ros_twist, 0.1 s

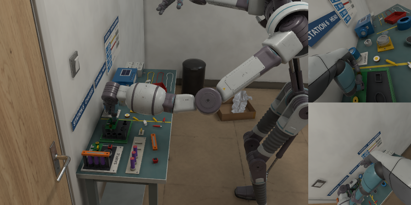R 604 25 1372, 46 73 -51, 70 -65 -30, 119, tips 21 -14 152, 30 130 154, 6 130 155. L 882 227 837, 1 1 -100, -46 89 0, 2, tips 24 -41 133, 27 -72 135, 9 -54 86. Base. Camera 503 1615 1807, 10 -85 -52, -99 -11 -1

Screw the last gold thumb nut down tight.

right_twist: {linear: {x: 0.000, y: 0.000, z: 0.000}, angular: {x: 0.00, y: 0.00, z: 0.00}}
right_gripper: {position: 0.119}
right_thumb: {thumb_x: 0.000, thumb_y: 0.000, thumb_z: 0.000}
right_index: {index_x: 0.000, index_y: 0.000, index_z: 0.000}
right_middle: {middle_x: 0.000, middle_y: 0.000, middle_z: 0.000}
left_twist: {linear: {x: 0.000, y: -0.002, z: 0.006}, angular: {x: 0.02, y: -0.03, z: 0.99}}
left_gripper: {position: 0.004}
left_thumb: {thumb_x: 0.000, thumb_y: 0.012, thumb_z: 0.001}
left_index: {index_x: -0.001, index_y: -0.010, index_z: 0.000}
left_middle: {middle_x: 0.000, middle_y: 0.000, middle_z: 0.011}
cmd_vel: {linear: {x: 0.000, y: 0.000}, angular: {z: 0.00}}
